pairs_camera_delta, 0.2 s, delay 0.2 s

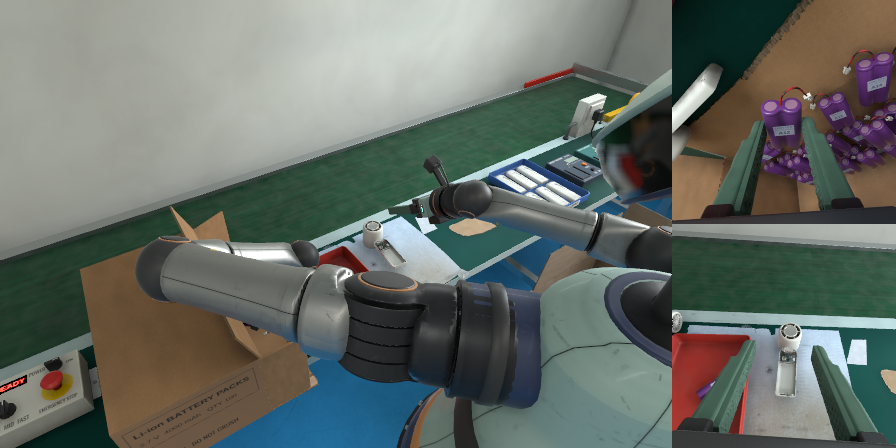R 160 -41 949, -38 2 93, 88 -31 36, 56. L -174 210 929, -47 63 61, -15 63 -76, 36. Camera 823, -2 -77 -64

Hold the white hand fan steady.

R: position x=+0 y=+0 z=+0 | L: position x=+29 y=-35 z=-19 rotation rx=+3.3 ry=-12.2 rz=-14.2 grip=-36
